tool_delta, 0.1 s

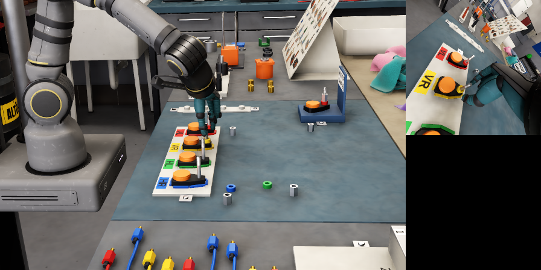R -3 415 1098, 0 100 0, 46 0 89, 17, tips 13 19 104, 13 60 106, 5 37 63. Base. Camera 469, -1 37 93, 100 4 0

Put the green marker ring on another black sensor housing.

R445464488500500543499t500500500i501500499m500500500 B500500500
